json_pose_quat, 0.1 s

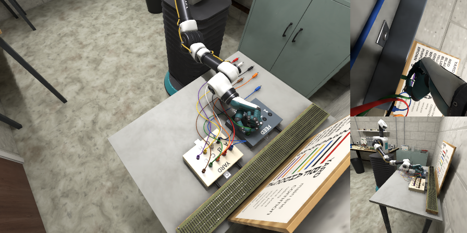R 780 -434 70, 76 -59 -28, 64 75 15, 0, tips 17 38 106, 19 53 108, 6 45 63, -11 43 56, -22 42 51. Base. Camera 829 -791 694, -40 26 -88, 62 78 -5
{"arm": {"position": [0.780, -0.434, 0.070], "rotation": [0.581, 0.316, 0.734, -0.151], "gripper": 0.000, "thumb": [0.017, 0.038, 0.106], "index": [0.019, 0.053, 0.108], "middle": [0.006, 0.045, 0.063], "ring": [-0.011, 0.043, 0.056], "little": [-0.022, 0.042, 0.051]}, "base": [0.000, 0.000, 0.000]}

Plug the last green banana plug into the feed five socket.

{"arm": {"position": [0.779, -0.434, 0.070], "gripper": 0.002, "thumb": [0.018, 0.033, 0.106], "index": [0.018, 0.060, 0.108], "middle": [0.006, 0.043, 0.071], "ring": [-0.010, 0.040, 0.064], "little": [-0.022, 0.040, 0.056]}}
